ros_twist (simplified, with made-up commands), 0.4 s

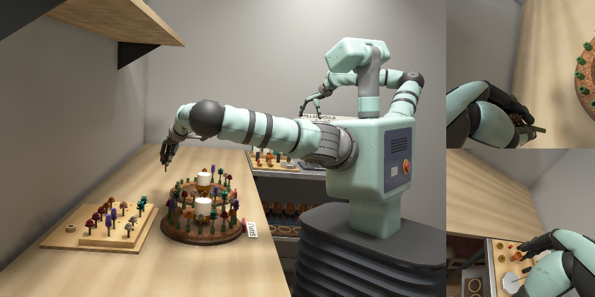R 456 -363 310, 0 0 -100, 100 0 0, 81, tips 13 -10 103, 18 89 104, 3 90 105. L 597 330 147, 10 16 -98, -98 19 -6, 1, tips 13 -33 104, 20 -46 105, 5 -46 105. Base. Camera -383 1085 454, 67 -71 -20, -72 -69 7

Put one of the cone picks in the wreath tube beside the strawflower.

right_twist: {linear: {x: 0.000, y: -0.001, z: 0.000}, angular: {x: 0.00, y: 0.00, z: 0.00}}
right_gripper: {position: 0.081}
right_thumb: {thumb_x: 0.000, thumb_y: 0.000, thumb_z: 0.000}
right_index: {index_x: 0.000, index_y: 0.000, index_z: 0.000}
right_middle: {middle_x: 0.000, middle_y: 0.000, middle_z: 0.000}
left_twist: {linear: {x: 0.068, y: -0.219, z: 0.000}, angular: {x: 0.00, y: 0.00, z: -0.10}}
left_gripper: {position: 0.001}
left_thumb: {thumb_x: 0.000, thumb_y: 0.000, thumb_z: 0.000}
left_index: {index_x: 0.000, index_y: 0.000, index_z: 0.000}
left_middle: {middle_x: 0.000, middle_y: 0.000, middle_z: 0.000}
cmd_vel: {linear: {x: 0.000, y: 0.000}, angular: {z: 0.000}}
